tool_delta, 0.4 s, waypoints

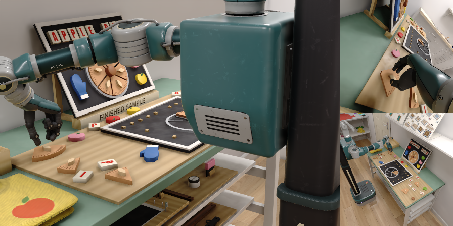R -342 424 1129, 2 100 1, 60 -2 80, 25, tips 15 27 125, 24 66 125, 7 66 125, -10 40 66, -22 39 60. Base. Camera 480, -1 30 95, 100 2 0

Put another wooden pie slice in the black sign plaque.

R493497511500500500500t500500500i500500500m500501500r500500499l500500500 B500500500
